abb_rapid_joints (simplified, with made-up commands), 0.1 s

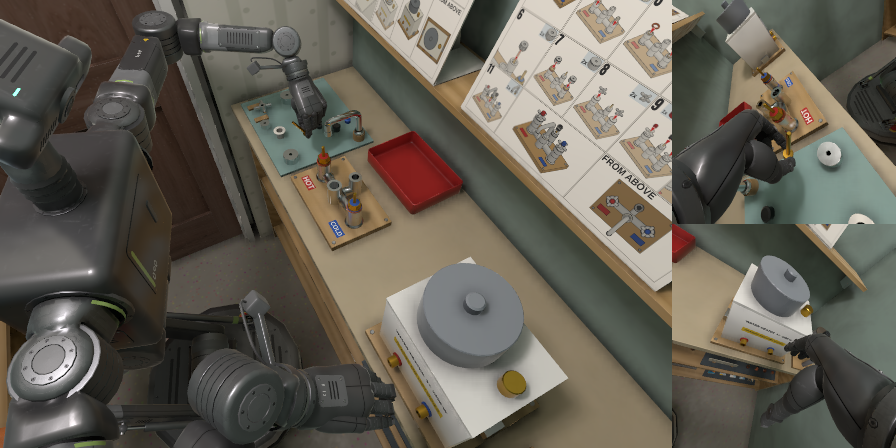R joints 88 82 -58 138 -102 87 -125, 362 -293 237, 0 0 -100, 100 0 0, 96, tips 15 -12 123, 21 106 124, 4 106 125, -13 107 122, -28 104 102. L joints 83 86 -84 96 124 -69 -68, 390 411 103, -2 -1 -100, -34 94 -1, 5, tips 15 -32 124, 16 -59 125, 7 -45 62, -10 -42 56, -22 -42 51. Torso joints 255. Base. Camera 347 -406 834, 8 56 -82, 99 -17 -2
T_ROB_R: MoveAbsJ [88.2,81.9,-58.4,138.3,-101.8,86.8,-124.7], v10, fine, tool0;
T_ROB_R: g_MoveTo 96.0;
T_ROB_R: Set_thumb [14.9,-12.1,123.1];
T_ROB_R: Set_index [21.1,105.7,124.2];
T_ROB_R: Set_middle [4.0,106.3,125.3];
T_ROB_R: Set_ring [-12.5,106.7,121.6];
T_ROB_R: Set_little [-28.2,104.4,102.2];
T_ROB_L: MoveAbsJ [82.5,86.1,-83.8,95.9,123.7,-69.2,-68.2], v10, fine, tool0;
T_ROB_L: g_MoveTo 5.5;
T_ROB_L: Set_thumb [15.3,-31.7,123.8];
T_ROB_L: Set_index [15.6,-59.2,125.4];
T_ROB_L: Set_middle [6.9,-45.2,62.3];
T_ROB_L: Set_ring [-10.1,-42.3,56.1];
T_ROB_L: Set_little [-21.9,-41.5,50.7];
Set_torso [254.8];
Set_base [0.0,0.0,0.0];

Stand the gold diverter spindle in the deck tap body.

T_ROB_R: Set_thumb [14.9,-12.0,123.1];
T_ROB_L: MoveAbsJ [83.0,84.1,-83.2,91.5,125.3,-73.2,-60.6], v200, fine, tool0;
T_ROB_L: g_MoveTo 0.0;
T_ROB_L: Set_thumb [16.6,-45.5,119.8];
T_ROB_L: Set_index [17.6,-45.4,120.5];
T_ROB_L: Set_middle [6.9,-45.2,62.2];
T_ROB_L: Set_ring [-10.2,-42.5,56.0];
T_ROB_L: Set_little [-21.4,-41.0,50.9];
